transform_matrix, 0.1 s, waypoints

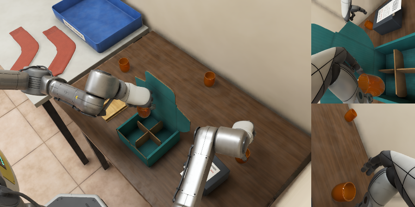R 740 -384 105, 18 -29 -94, 86 52 0, 83, tips 11 2 134, 25 101 136, 7 101 135, -11 43 71. L 579 -42 150, 27 24 -93, -64 77 1, 28, tips 13 -19 134, 17 -77 135, 7 -49 68, -11 -47 60. Base. Camera 258 -559 1022, 34 47 -82, 74 -67 -7
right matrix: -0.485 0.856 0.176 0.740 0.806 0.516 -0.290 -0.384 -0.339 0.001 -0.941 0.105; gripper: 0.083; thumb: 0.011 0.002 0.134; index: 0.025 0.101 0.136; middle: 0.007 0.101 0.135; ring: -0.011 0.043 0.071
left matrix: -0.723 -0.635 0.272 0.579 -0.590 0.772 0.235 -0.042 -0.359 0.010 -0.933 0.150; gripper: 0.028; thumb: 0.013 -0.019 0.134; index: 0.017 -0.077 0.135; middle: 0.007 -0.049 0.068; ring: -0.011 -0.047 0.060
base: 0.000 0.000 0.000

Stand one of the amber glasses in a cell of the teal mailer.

right matrix: -0.486 0.856 0.176 0.739 0.805 0.517 -0.291 -0.384 -0.340 0.001 -0.940 0.105; middle: 0.007 0.100 0.135
left matrix: -0.726 -0.629 0.278 0.582 -0.587 0.778 0.224 -0.051 -0.357 -0.001 -0.934 0.147; gripper: 0.012; thumb: 0.014 -0.032 0.132; index: 0.018 -0.064 0.132
